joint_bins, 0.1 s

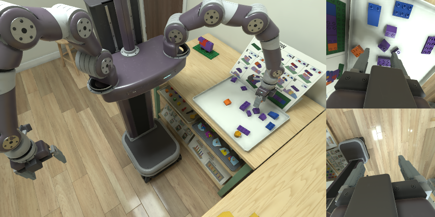R joints 60 11 42 93 0 34 -60, 239 -498 236, 0 0 -100, 0 -100 0, 94. L joints 44 55 29 65 8 26 -44, 417 510 74, 10 1 -99, 12 -99 0, 60. Torso joints 796. Base. Camera 654 -273 866, -51 32 -80, 55 83 -2

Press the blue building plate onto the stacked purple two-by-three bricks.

128 128 128 128 128 128 128 255 121 142 118 113 124 138 139 162 128 128 128 128
